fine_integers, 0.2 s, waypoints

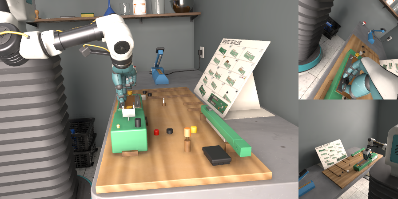R 408 -349 102, 0 0 -100, 11 99 0, 11, tips 14 31 125, 24 58 125, 6 56 125, -10 43 56, -22 42 51. Base. Camera 377 -1151 315, 15 95 -27, 99 -17 -5
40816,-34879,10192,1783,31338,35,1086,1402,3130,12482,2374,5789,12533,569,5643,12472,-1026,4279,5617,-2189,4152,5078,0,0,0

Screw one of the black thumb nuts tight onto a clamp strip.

40804,-34909,9627,1776,31311,13,4,1572,4419,12128,2293,5124,12267,626,5108,12219,-1060,4227,5583,-2151,4151,5071,-1,-2,-1
